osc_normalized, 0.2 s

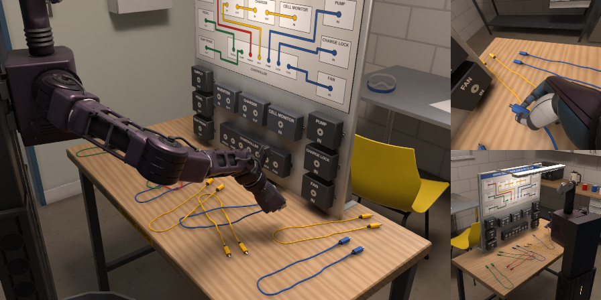R 595 -299 889, 51 51 -69, 28 -86 -42, 3, tips 13 28 104, 13 50 106, 6 38 53, -9 36 47, -18 35 43. Base. Camera 70 -1192 1568, 34 83 -45, 93 -38 0

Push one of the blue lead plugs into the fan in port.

[0.214, 0.013, -0.041, -0.042, -0.013, -0.038, 1.00, 0.006, 0.020, -0.007, 0.003, -0.013, -0.008, 0.000, 0.000, 0.000, 0.000, 0.000, 0.000, 0.000, 0.000, 0.000, 0.000, 0.000, 0.000]
